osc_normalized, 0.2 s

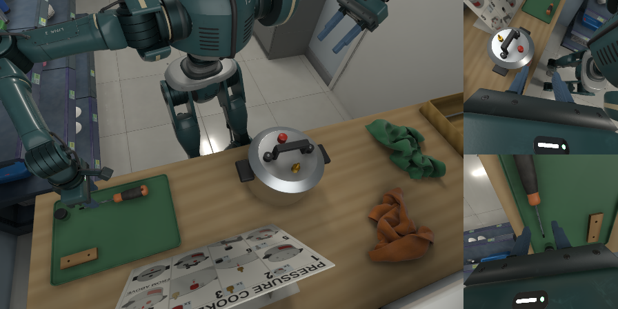R 295 -521 899, 0 0 -100, 98 -20 0, 42. L 332 184 1198, 0 -67 -74, -100 0 0, 48. Base. Camera 677 -347 1552, -41 31 -86, 51 86 7

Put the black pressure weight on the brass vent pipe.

[-0.047, -0.305, 0.008, 0.000, 0.000, 0.000, 0.23, 0.000, 0.000, 0.000, 0.000, 0.000, 0.000, 0.13, 0.000, 0.000, 0.000]
